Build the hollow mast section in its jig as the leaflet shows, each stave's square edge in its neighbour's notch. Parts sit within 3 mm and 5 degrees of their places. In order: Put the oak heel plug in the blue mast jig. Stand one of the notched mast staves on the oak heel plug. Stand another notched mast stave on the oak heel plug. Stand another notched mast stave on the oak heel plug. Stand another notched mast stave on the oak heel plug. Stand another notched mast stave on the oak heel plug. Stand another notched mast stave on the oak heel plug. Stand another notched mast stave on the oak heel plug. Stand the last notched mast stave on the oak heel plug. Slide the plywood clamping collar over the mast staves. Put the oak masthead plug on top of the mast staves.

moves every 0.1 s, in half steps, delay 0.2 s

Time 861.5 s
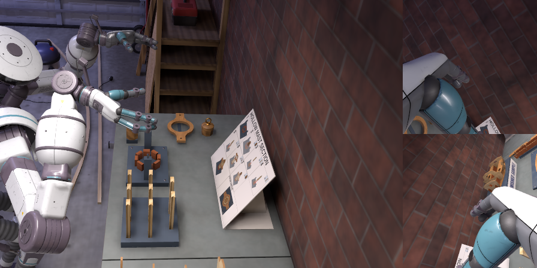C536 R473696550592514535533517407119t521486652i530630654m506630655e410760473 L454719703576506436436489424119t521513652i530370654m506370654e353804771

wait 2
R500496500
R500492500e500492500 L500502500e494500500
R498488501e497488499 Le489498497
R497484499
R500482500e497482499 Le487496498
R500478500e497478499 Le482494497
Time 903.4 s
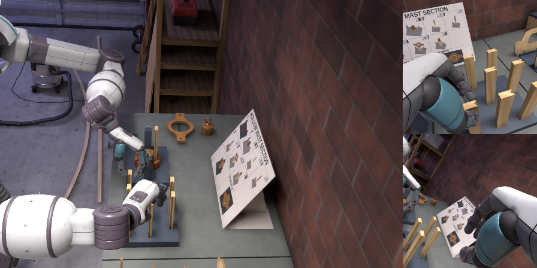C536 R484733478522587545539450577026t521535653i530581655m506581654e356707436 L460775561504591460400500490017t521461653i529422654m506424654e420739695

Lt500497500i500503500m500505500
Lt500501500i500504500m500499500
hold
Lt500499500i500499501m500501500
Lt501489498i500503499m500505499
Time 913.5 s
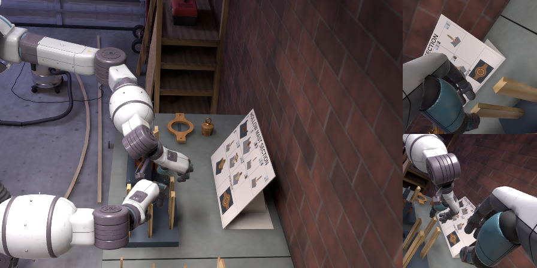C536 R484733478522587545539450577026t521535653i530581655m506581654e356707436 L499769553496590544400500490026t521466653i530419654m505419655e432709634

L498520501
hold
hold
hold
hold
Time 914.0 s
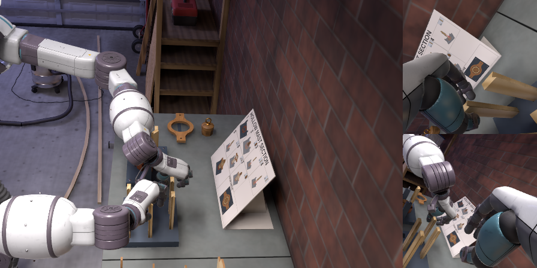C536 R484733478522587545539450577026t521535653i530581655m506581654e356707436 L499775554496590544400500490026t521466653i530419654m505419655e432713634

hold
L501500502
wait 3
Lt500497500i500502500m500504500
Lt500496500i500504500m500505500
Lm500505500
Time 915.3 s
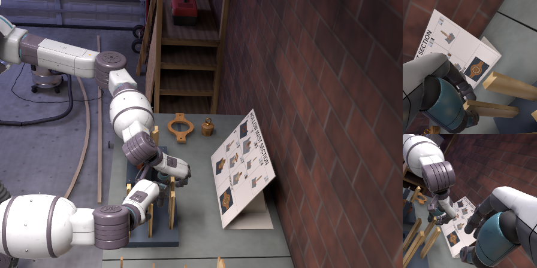C536 R484733478522587545539450577026t521535653i530581655m506581654e356707436 L499775554496590544400500490014t521460653i530425654m505427655e432713634

Lt500501500i500504500m500501499
Li500502500
Lt501491497i500504498m501504498
Lt502481494i500508496m501507497
Lt503474492i499513495m501509497
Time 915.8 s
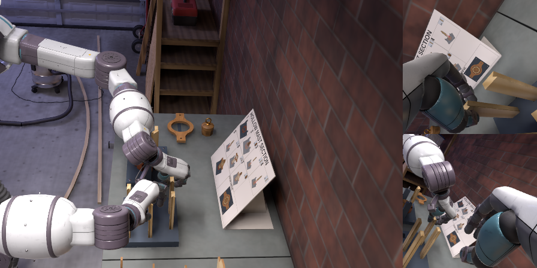C536 R484733478522587545539450577026t521535653i530581655m506581654e356707436 L499775554496590544400500490011t521461653i530429655m505429654e432713634

Lt502477492
hold
Lm500509496
Li500513495
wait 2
L500480500
L500454500
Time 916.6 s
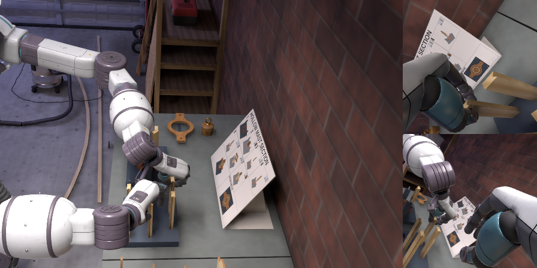C536 R484733478522587545539450577026t521535653i530581655m506581654e356707436 L499775554496590544400500491007t521457653i529429654m505430654e432713634

L500418500500504500500e504450507
L497392499500510500500e505434515
L496378501501524502500e506430532
L494378502501538502500e505432549
L497376503500548500500e503432560
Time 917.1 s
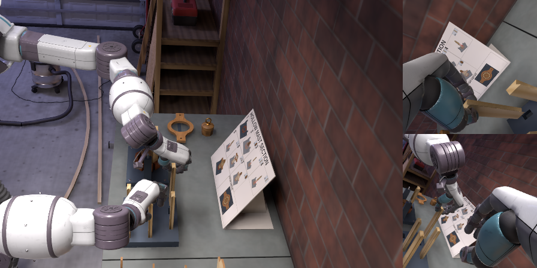C536 R484733478522587545539450577026t521535653i530581655m506581654e356707436 L499756554499590544400501497007t522457653i529429654m505431654e433704636

L495378504498552501500e500436565
L488388516499552503500e497446577
L479404534499552503500e495460594
L465434566498552501500
L449468596498552501500
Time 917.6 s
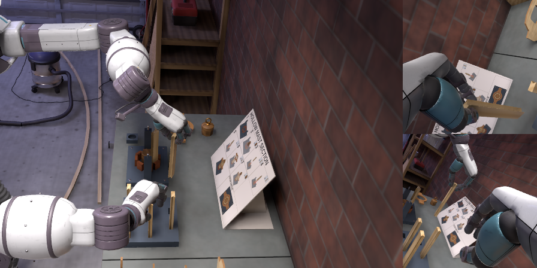C536 R484733478522587545539450577026t521535653i530581655m506581654e356707436 L497724556518590540409500541007t522457653i529429654m505431654e433687653

L440492614499554503500
L439498616499554503500e457526667
L439504616499552504500e445526661
L438502615501552504500e434530654
L438502613501552504500e425532644
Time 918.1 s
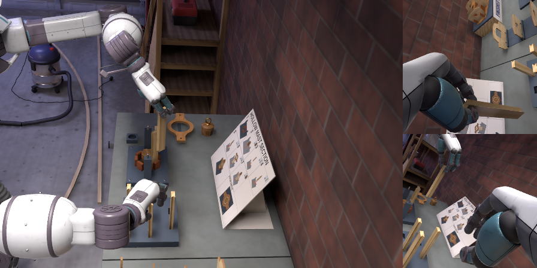C536 R484733479522587545539450577026t521535653i530581655m506581654e356707436 L483717581536589526440501580007t522457653i529429654m505431654e427688693

L442504607499552504500e420532629
L456504586499548504500t501479493m501510496
L472510557499540504500
L488532527499526504500
L500558506499512504500
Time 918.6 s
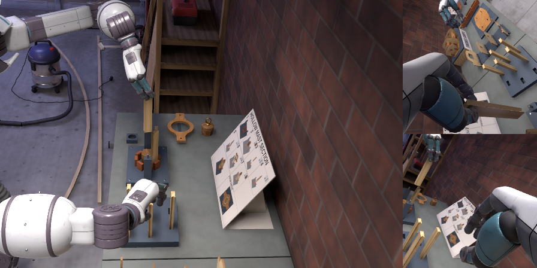C536 R484733479522587545539450577026t521535653i530581655m506581654e355707436 L469717607545589508482500598007t522457653i529429654m505431655e408696729

L504584499e492536509
L502598499e490540509
L498604501e490546509
L498600501e490548508
L499578503e491538505
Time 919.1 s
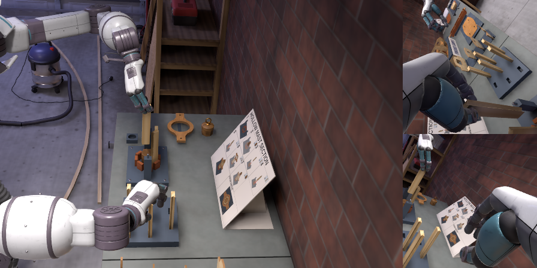C536 R484733478522587545539450577026t521535653i530581655m506581654e356707436 L468737608543590504491500600007t521458653i529429654m505431655e403705734

L500548500e493522504
L499526498
hold
hold
hold
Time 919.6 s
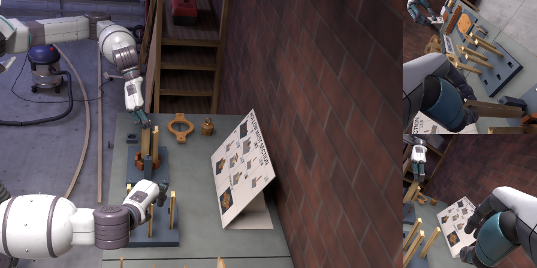C536 R484733478522587545539450577026t521535653i530581655m506581654e356707436 L468752608543590504491500600007t521458653i529429654m505431655e401714735

L502504508499504498500
L505506515499506498500
L507512523499510498500
L509516527499514498500
L508524525499512498500
L507528517
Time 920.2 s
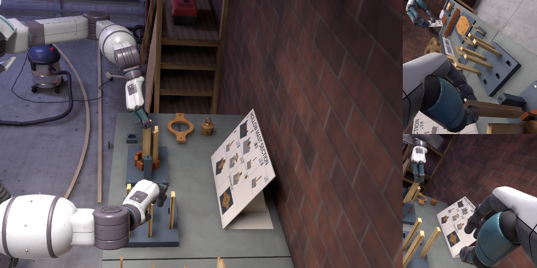C536 R484733478522587545539450577026t521535653i530581655m506581654e356707436 L469753611545589502495500600007t521458653i529429654m505431655e399714737

L504534507500502500500
L503534503m501510495
L500536500
L500536500
L500534500e498510501
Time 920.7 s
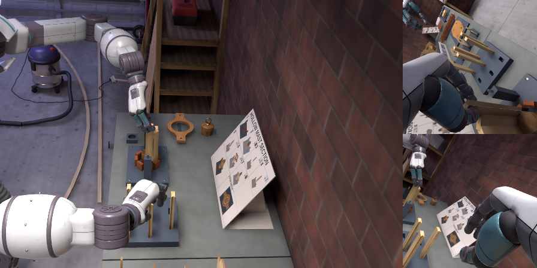C536 R484733478522587545539450577026t521535653i530581655m506581654e356707436 L471761615545589499501501600007t521458653i529429654m505431655e396718740

L500532500e498508501
L500526500e496508501
L500518500
L500508500
hold
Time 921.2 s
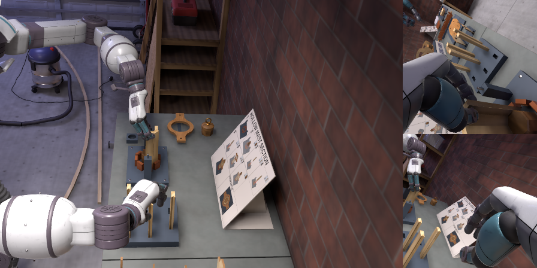C536 R484733478522587545539450577026t521535653i530581655m506581654e356707436 L471770615545589499501501600007t521458653i529429654m505431655e395722740

hold
hold
Lt500489497i500506498m501505498
L500502500t501500500i500501500m500501500
Lt500501500i500499500m500499500
hold
